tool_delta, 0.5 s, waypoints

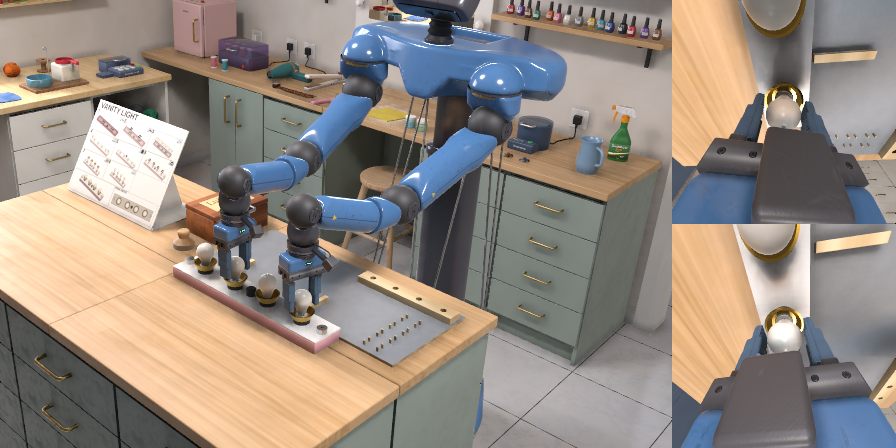R -203 915 1679, 0 100 0, 62 0 78, 54. L -38 915 1534, 0 100 0, 83 0 55, 54. Base. Camera 999, 2 43 90, 100 -4 0

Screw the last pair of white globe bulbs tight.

R500500499500500364500 L499500499500500365500 B500500500
